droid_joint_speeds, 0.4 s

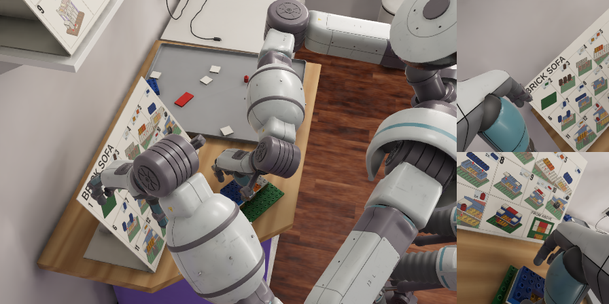R joints 130 -12 -94 106 65 -113 128, 510 304 72, 3 -6 -100, 96 -27 5, 43, tips 20 15 149, 22 102 153, 9 55 80. L joints 53 75 27 108 79 -100 12, 578 605 303, 0 0 -100, -100 0 0, 119, tips 21 14 152, 30 -130 154, 6 -130 154. Torso joints 291. Base. Camera 107 1064 1183, 32 -58 -75, -87 -49 1

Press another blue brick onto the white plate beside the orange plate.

[0.20, 0.35, -0.10, 0.15, 0.14, 0.19, 0.01, 0.56, 0.006, -0.014, 0.000, 0.000, 0.007, -0.002, 0.000, 0.000, 0.019, 0.00, 0.00, -0.01, 0.00, 0.00, 0.00, 0.00, 0.00, 0.000, 0.000, 0.000, 0.000, 0.000, 0.000, 0.000, 0.000, 0.000, -0.002, 0.000, 0.000, 0.000]
